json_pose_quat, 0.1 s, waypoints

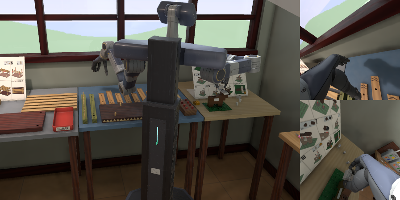R 541 -247 132, -3 0 -100, 47 -88 -1, 24, tips 15 19 124, 16 74 126, 7 43 69, -10 41 60, -22 40 54. L 433 580 167, 0 0 -100, -50 -87 0, 96, tips 15 12 123, 21 -106 124, 4 -106 125, -13 -107 122, -28 -104 102. Base. Camera -1363 -300 804, 88 25 -39, 29 -96 3
{"right": {"position": [0.541, -0.247, 0.132], "rotation": [0.003, -0.970, -0.241, 0.014], "gripper": 0.024, "thumb": [0.015, 0.019, 0.124], "index": [0.016, 0.074, 0.126], "middle": [0.007, 0.043, 0.069], "ring": [-0.010, 0.041, 0.060], "little": [-0.022, 0.040, 0.054]}, "left": {"position": [0.433, 0.580, 0.167], "rotation": [0.002, 0.966, -0.259, 0.001], "gripper": 0.096, "thumb": [0.015, 0.012, 0.123], "index": [0.021, -0.106, 0.124], "middle": [0.004, -0.106, 0.125], "ring": [-0.013, -0.107, 0.122], "little": [-0.028, -0.104, 0.102]}, "base": [0.000, 0.000, 0.000]}

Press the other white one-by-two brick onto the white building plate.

{"right": {"position": [0.543, -0.248, 0.153], "gripper": 0.025, "thumb": [0.015, 0.020, 0.124], "index": [0.015, 0.074, 0.126], "middle": [0.007, 0.044, 0.073], "ring": [-0.010, 0.040, 0.064], "little": [-0.021, 0.039, 0.058]}, "left": {"position": [0.434, 0.581, 0.166]}, "base": [0.000, -0.001, 0.000]}
